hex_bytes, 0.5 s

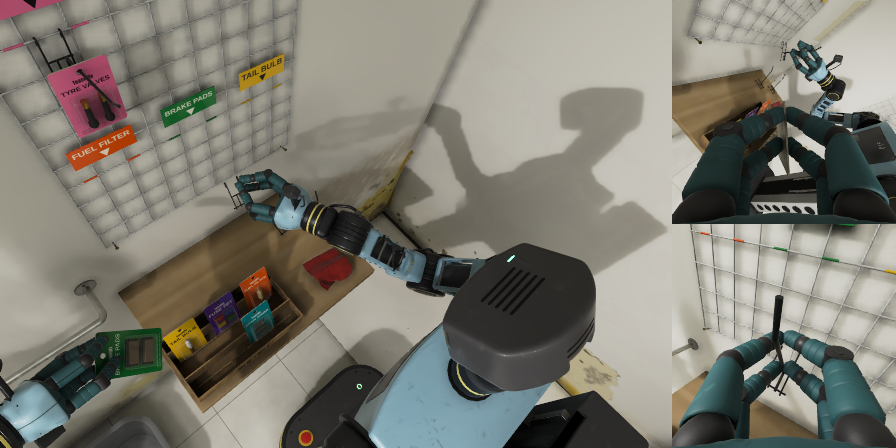R -72 716 479, -89 10 44, 41 -21 89, 0, tips 19 -6 131, 19 6 131, -19 7 131, -19 -10 131. L -243 689 152, 53 34 78, 68 -72 -15, 0, tips 19 6 130, 19 -6 130, -19 -6 130, -19 6 130. Base. Camera 1818, 12 86 50, 99 -14 0

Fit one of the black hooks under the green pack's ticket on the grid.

BFE8328A26CFAED6D1FFF8007FB7F2800800800800800800800800800800800800800800800FFF800800800800800800800800800800800800800800800
